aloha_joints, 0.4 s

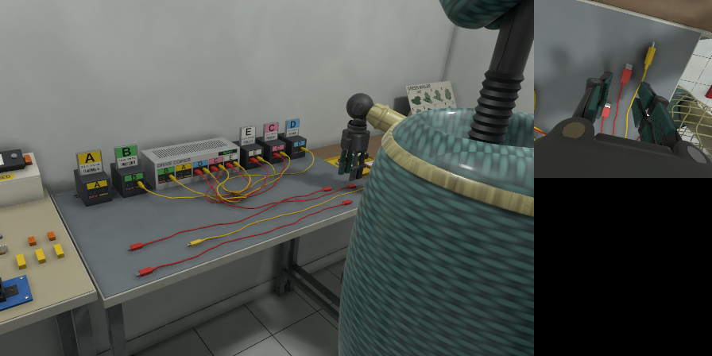R joints 126 120 69 121 -100 -109 127, 348 -708 64, -1 -1 -100, -83 56 0, 44. Torso joints 566. Base. Camera 113 577 598, 36 -84 -41, -91 -42 6
[2.205, 2.093, 1.212, 2.110, -1.742, -1.908, 2.211, 0.39, 0.566, 0.000, 0.000, 0.000]

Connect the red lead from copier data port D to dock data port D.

[2.070, 2.087, 1.222, 2.108, -1.740, -1.782, 2.239, 0.25, 0.567, 0.000, 0.000, 0.000]
